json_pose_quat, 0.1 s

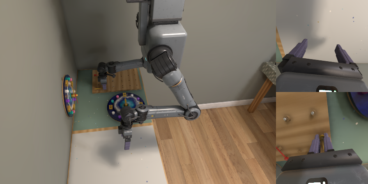R 357 -272 36, 0 0 -100, 1 100 0, 17. L 246 348 171, 9 18 -98, -7 98 18, 94. Base. Camera 296 986 1233, -13 -69 -71, -99 15 3
{"right": {"position": [0.357, -0.272, 0.036], "rotation": [0.000, -0.003, -1.000, -0.001], "gripper": 0.017}, "left": {"position": [0.246, 0.348, 0.171], "rotation": [0.049, -0.033, 0.994, 0.090], "gripper": 0.094}, "base": [0.000, 0.000, 0.000]}

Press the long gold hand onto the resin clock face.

{"right": {"gripper": 0.000}}
